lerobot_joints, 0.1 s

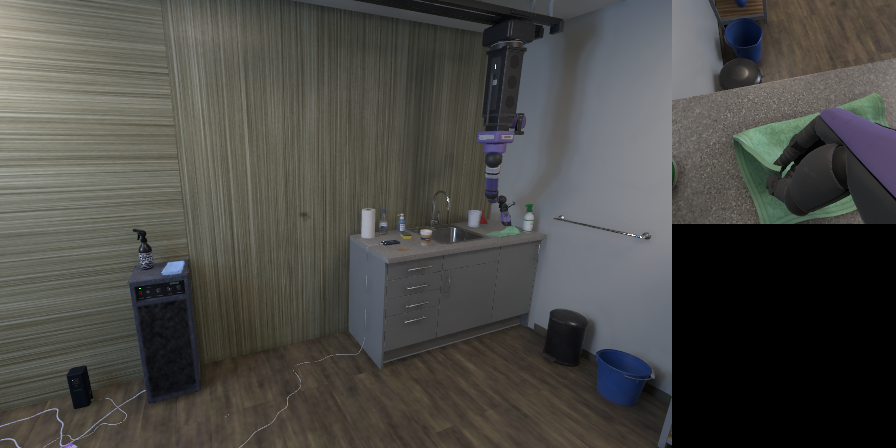R joints -38 37 43 61 -70 118, 534 229 76, 61 20 -77, -50 -66 -56, 0, tips 18 39 122, 21 53 120, 5 45 116, -12 48 115, -24 51 106. Torso joints 523. Base. Camera -1938 -1733 772, 38 89 -24, 92 -39 0
{"j1.pos": -38.4, "j2.pos": 37.0, "j3.pos": 42.8, "j4.pos": 61.4, "j5.pos": -69.6, "j6.pos": 118.3, "grip.pos": 0, "thumb_x.pos": 17.9, "thumb_y.pos": 39.4, "thumb_z.pos": 122.0, "index_x.pos": 20.9, "index_y.pos": 53.3, "index_z.pos": 119.9, "middle_x.pos": 5.0, "middle_y.pos": 45.0, "middle_z.pos": 115.8, "ring_x.pos": -11.5, "ring_y.pos": 48.0, "ring_z.pos": 115.3, "little_x.pos": -24.2, "little_y.pos": 50.5, "little_z.pos": 105.7, "t1.pos": 522.7, "forward.pos": 0.0, "left.pos": 0.0, "turn_left.pos": 0.0}

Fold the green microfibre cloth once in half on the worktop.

{"j1.pos": -38.1, "j2.pos": 33.3, "j3.pos": 53.5, "j4.pos": 72.2, "j5.pos": -72.3, "j6.pos": 105.7, "grip.pos": 0, "thumb_x.pos": 19.7, "thumb_y.pos": 46.9, "thumb_z.pos": 119.0, "index_x.pos": 20.3, "index_y.pos": 44.8, "index_z.pos": 116.3, "middle_x.pos": 5.0, "middle_y.pos": 44.8, "middle_z.pos": 115.7, "ring_x.pos": -11.5, "ring_y.pos": 47.8, "ring_z.pos": 115.2, "little_x.pos": -24.3, "little_y.pos": 51.1, "little_z.pos": 105.8, "t1.pos": 522.7, "forward.pos": 0.0, "left.pos": 0.0, "turn_left.pos": 0.0}
